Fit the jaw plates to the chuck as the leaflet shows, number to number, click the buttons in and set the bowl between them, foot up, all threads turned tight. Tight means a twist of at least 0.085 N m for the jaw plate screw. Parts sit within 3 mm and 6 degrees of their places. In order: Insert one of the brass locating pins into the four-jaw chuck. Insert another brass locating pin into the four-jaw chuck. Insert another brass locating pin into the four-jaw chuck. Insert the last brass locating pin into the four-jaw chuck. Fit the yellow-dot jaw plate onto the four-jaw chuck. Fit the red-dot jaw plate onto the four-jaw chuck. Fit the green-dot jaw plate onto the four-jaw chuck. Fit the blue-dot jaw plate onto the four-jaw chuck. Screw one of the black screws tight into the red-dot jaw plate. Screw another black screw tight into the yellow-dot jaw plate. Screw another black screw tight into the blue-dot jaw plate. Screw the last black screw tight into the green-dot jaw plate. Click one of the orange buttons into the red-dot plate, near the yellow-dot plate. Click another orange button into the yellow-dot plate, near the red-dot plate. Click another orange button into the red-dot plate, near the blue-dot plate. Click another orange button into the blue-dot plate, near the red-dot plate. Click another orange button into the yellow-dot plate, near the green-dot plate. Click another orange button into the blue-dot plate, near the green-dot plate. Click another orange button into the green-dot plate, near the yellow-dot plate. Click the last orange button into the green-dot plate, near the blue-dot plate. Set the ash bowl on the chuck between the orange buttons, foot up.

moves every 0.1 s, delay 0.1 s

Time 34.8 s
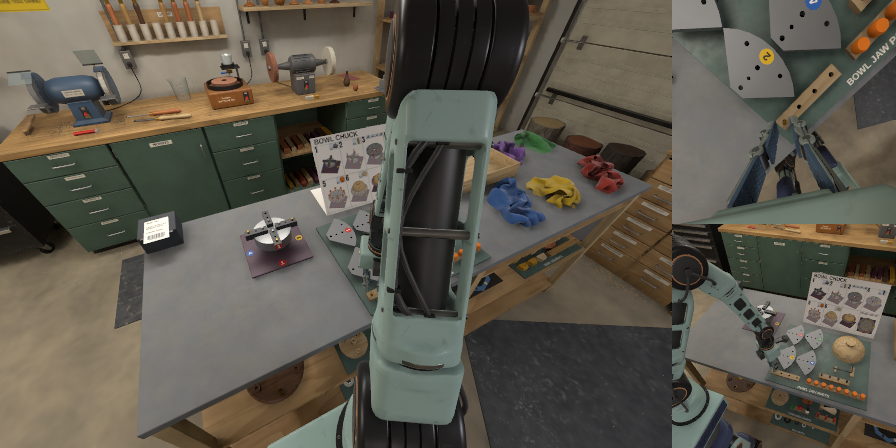C543 R525663360501600509600500490023e520514315

R499513501
R500508500
hold
hold
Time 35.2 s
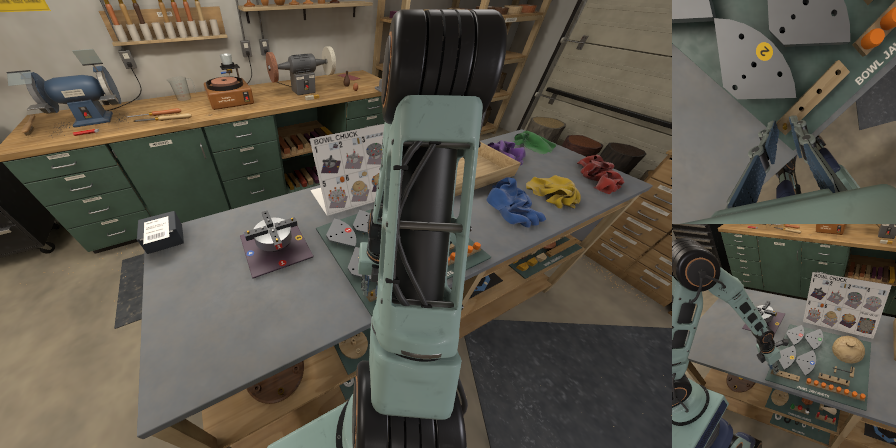C543 R525669360501600509600500490023e520518319

R500499500500500500477
hold
R500500500
hold
hold
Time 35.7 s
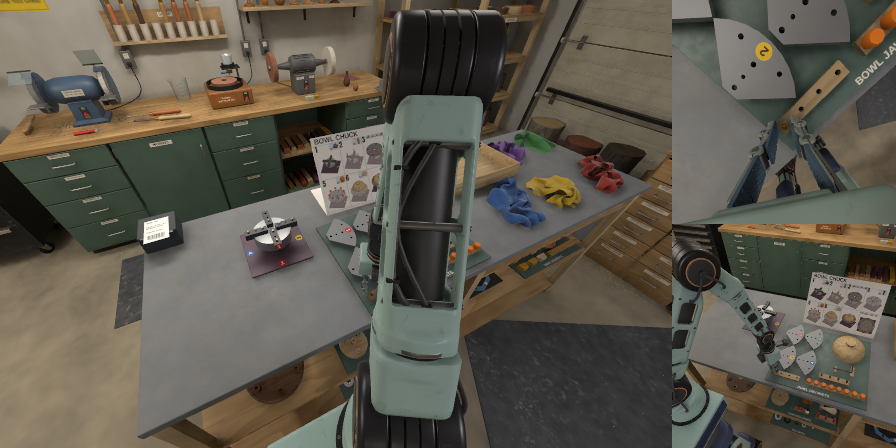C543 R525669360501600509600500490023e520517319

hold
hold
hold
hold
